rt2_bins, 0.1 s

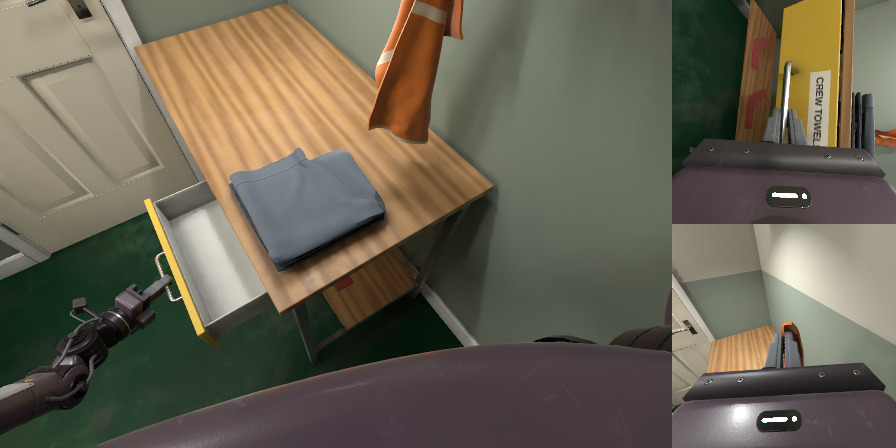R 672 -319 1403, 97 -6 -22, -6 -100 0, 3. L 525 304 725, 73 -55 -41, 15 -46 88, 10. Base. Head -14 57. Camera 124 -17 1475, 52 -13 -84, -25 -97 0

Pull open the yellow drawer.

0 128 128 128 128 128 128 249 127 130 128 128 128 128 254 128 128 128 128 128
